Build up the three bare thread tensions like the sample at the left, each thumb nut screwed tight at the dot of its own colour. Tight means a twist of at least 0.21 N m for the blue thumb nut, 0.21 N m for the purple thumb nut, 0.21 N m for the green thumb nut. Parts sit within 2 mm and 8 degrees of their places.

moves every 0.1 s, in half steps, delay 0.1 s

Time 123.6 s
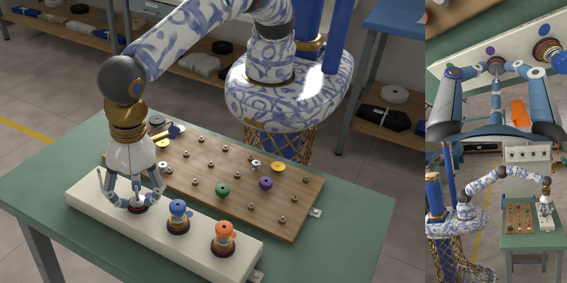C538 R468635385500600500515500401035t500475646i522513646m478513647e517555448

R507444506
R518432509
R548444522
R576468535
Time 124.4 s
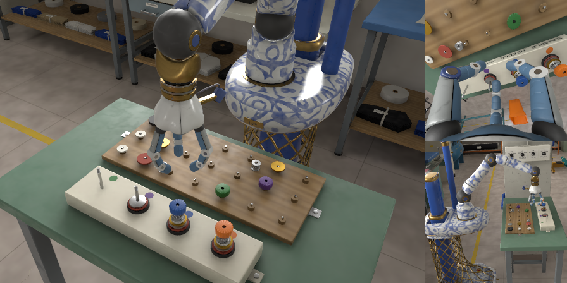C538 R492621396499600499515499401042t500471646i525514646m475515647e533535460

R598512544
R596514543
R597516545
R598518544
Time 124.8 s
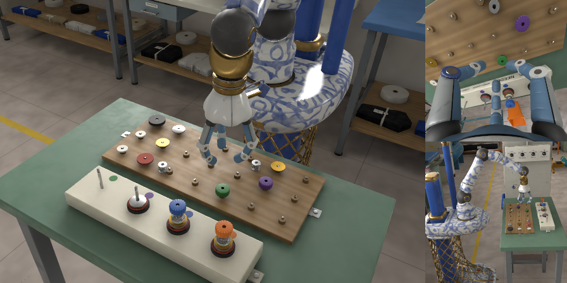C538 R513624406499600499515499401042t500471646i525514646m475515647e544525470

R598520544
R593524542
R582530538
R567534530
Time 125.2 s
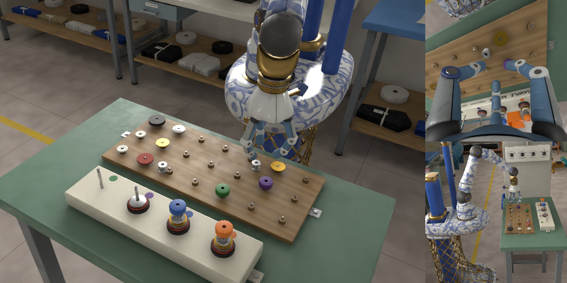C538 R534629416499600500515500401042t500471646i525514646m475515647e551520480

R542530518
R520522508
R506512504
hold
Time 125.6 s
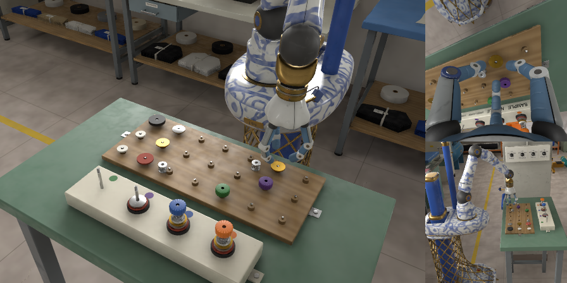C538 R542635420499600500515500401042t500471646i525514646m475515647e553520481

hold
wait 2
R500508500
R500518500
R500522500
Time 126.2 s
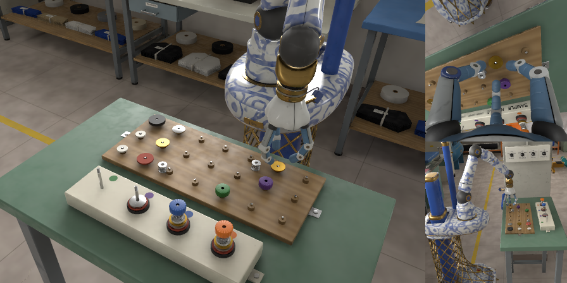C538 R542636420500600500515500401042t500471646i525514646m475515647e554520480

R501524502
R501520502
R500514500t500502500i498499500m502498500
R500510500i497498499m503498499
